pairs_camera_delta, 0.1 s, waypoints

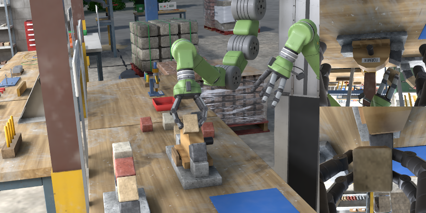R 101 59 1466, 8 98 -17, 100 -7 5, 44, tips 18 -30 146, 18 30 146, -18 30 146, -18 -30 146. L 361 -35 1538, -48 85 22, 4 27 -96, 126, tips 19 74 147, 18 -74 147, -18 -75 147, -18 74 147. Base. Camera 652, -6 -96 -27

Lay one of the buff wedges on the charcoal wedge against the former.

R: position x=+20 y=+17 z=+2 rotation rx=-0.8 ry=-5.2 rz=-2.2 grip=-16 thumb thumb_x=+0 thumb_y=+19 thumb_z=-6 index index_x=+0 index_y=-30 index_z=-10 middle middle_x=+0 middle_y=-28 middle_z=-9 ring ring_x=+0 ring_y=+27 ring_z=-9 | L: position x=+0 y=+0 z=+1 rotation rx=-0.2 ry=+0.2 rz=-0.3 thumb thumb_x=+0 thumb_y=+1 thumb_z=+0 index index_x=+0 index_y=+0 index_z=+0 middle middle_x=+0 middle_y=+0 middle_z=+0 ring ring_x=+0 ring_y=+0 ring_z=+0 | base forward=+1 left=+0 turn_left=+0.0
